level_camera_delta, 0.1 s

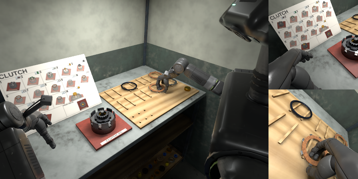R 195 572 933, 3 100 -3, -65 4 75, 26, tips 14 26 125, 24 67 125, 6 67 125, -10 40 66, -22 39 60. L -289 447 423, 29 94 17, 52 0 -86, 96, tips 15 12 123, 21 -106 124, 4 -106 125, -13 -107 122, -28 -104 102. Base. Camera 1349, 1 52 85, 100 -2 0

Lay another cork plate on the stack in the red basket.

R501502500500500500496t501505499i500499500m500497500r500500500l500500500 L500500500 B500500500
